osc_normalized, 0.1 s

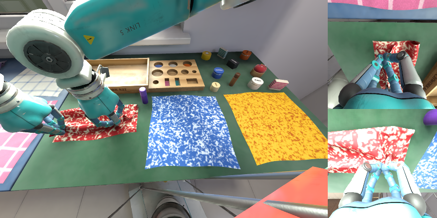R 349 51 815, -1 -1 -100, -89 -46 1, 0, tips 0 -7 123, 5 0 116, 0 6 123, -9 0 122. L 376 204 813, 0 1 -100, 89 45 0, 3, tips 0 10 120, 4 0 127, 0 -6 128, -2 0 124. Base. Head -22 55. Camera 143 -27 1104, 53 -21 -82, -37 -93 0

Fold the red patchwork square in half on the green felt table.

[-0.012, -0.001, -0.005, 0.000, 0.000, 0.000, 1.00, 0.000, 0.000, 0.000, 0.000, 0.000, 0.000, 0.000, 0.000, 0.000, 0.000, 0.000, 0.000, -0.014, 0.003, -0.005, 0.000, 0.000, 0.000, 1.00, 0.000, 0.000, 0.000, 0.000, 0.000, 0.000, 0.000, 0.000, 0.000, 0.000, 0.000, 0.000, 0.000, 0.000, 0.000, 0.000, 0.000]
